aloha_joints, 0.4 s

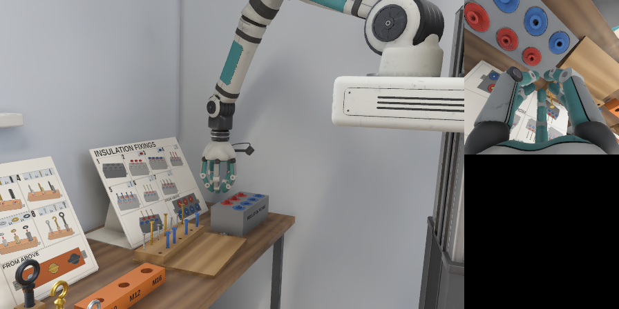R joints 28 58 94 0 28 -96, 545 -255 139, 0 0 -100, 38 93 0, 25, tips 0 -20 147, 19 -6 147, 12 16 147, -12 16 147, -19 -6 147. Torso joints 864. Base. Camera 99 858 432, 34 -93 -15, -94 -35 3
[0.485, 1.004, 1.640, 0.001, 0.492, -1.671, 0.16, 0.000, -0.020, 0.147, 0.019, -0.006, 0.147, 0.012, 0.016, 0.147, -0.012, 0.016, 0.147, -0.019, -0.006, 0.147, 0.864, 0.000, 0.000, 0.000]

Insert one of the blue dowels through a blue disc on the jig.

[0.338, 1.002, 1.640, 0.004, 0.498, -1.550, 0.16, 0.000, -0.020, 0.146, 0.019, -0.006, 0.147, 0.012, 0.017, 0.147, -0.012, 0.016, 0.146, -0.019, -0.006, 0.147, 0.864, 0.000, 0.000, 0.000]
